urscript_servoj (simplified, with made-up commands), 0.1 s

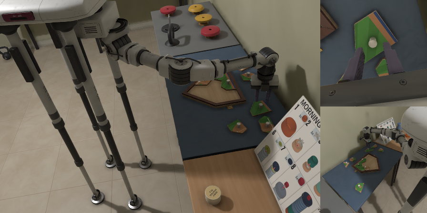R joints 36 87 -93 62 89 -86 -62, 888 -51 65, 0 0 -100, 100 -2 0, 34. Torso joints 654. Base. Camera 717 -1081 929, -22 73 -65, 97 18 -14
servoj([0.6234, 1.5165, -1.6176, 1.0861, 1.5492, -1.5064, -1.0903])
rq_move(175)
set_torso([0.654])
set_base([0.000, 0.000, 0.0000])

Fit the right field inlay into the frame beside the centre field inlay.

servoj([0.6238, 1.5110, -1.6203, 1.0893, 1.5432, -1.5007, -1.0863])
